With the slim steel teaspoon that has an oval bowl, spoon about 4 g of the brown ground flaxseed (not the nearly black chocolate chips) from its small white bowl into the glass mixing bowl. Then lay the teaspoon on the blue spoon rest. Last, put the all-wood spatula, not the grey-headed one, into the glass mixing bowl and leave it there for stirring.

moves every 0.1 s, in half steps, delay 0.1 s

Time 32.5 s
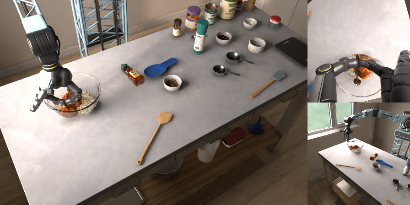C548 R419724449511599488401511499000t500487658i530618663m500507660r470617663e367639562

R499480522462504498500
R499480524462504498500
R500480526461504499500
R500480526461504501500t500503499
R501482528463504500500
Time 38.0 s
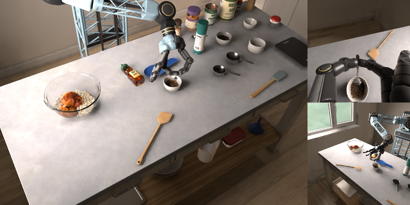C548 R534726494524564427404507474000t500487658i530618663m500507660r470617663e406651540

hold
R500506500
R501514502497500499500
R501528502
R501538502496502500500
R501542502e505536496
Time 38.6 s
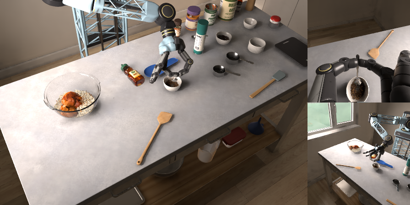C548 R534729494524564427404507474000t500487658i530618663m500507660r470617663e406653540

R503540501500500500500
R499534498504500500500
R499528498510500502500
R501522497517500504500
R500520496524500505500
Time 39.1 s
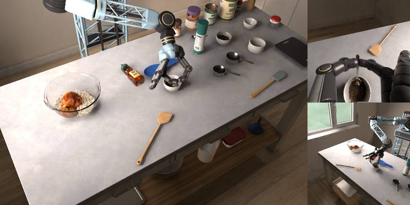C548 R534738494523565428403507475000t500487658i530618663m500507660r470617663e408659539

R500518494526500506500
R501520497529500507500
R500520500529500507500e512494497
R499520503529500507500
R499520503528500505500
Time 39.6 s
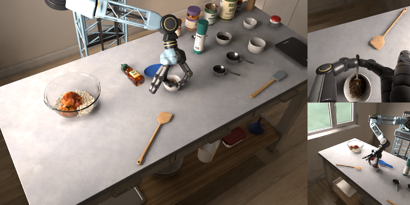C548 R534744493519581444403507477000t500487658i530618663m500507660r470617663e410656538

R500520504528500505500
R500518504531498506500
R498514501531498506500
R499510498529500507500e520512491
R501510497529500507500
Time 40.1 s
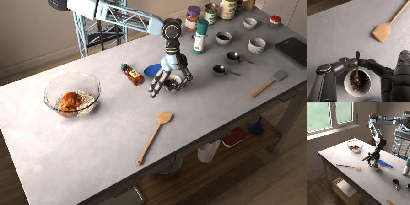C548 R534749494515593467403508479000t500487658i530618663m500507660r470617663e414656537

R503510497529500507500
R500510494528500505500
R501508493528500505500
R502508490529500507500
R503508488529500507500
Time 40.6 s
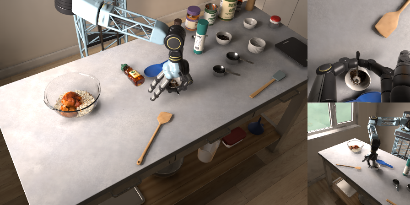C548 R534752494510599492402508481000t500487658i530618663m500507660r470617663e420660536

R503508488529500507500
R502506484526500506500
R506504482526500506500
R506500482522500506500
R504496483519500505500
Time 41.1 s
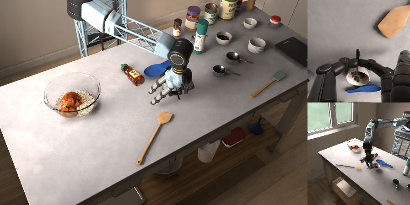C548 R535753491504598517402507483000t500488658i530618663m500507660r470617663e433665534

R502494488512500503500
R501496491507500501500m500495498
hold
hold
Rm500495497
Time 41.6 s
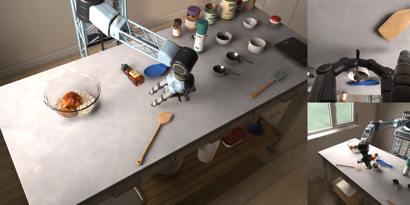C548 R535752488502596527402507484000t500488658i530618663m500506660r470617663e440667534

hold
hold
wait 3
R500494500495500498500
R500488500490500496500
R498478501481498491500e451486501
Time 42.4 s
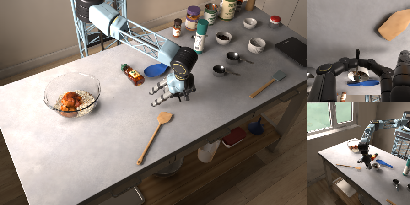C548 R535752488502597526402507483000t500488658i530618663m500506660r470617663e439667534

R498470501472498486500
R499464503467500484500
R498458505467500484500
R497466508467498484500
R497468508465498484500e430472514
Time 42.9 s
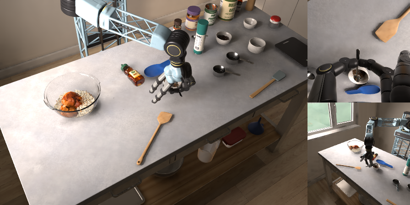C548 R535745488513599502403513480000t500488658i530618663m500506660r470617663e423660535

R496468510463498485500e439476515
R497470512464500487500e443476515
R495476515465500489500e450480515
R495472515463500490500
R493482520463500490500
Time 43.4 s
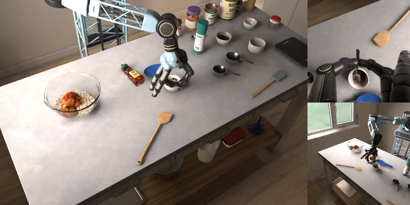C548 R535737490524593471405517474000t500488658i530618663m500506660r470617663e408653539

R496482521463500490500
R496482521464500491500
R496484521466500492500e479516507
R498488516474500494500
R498494510482500494500
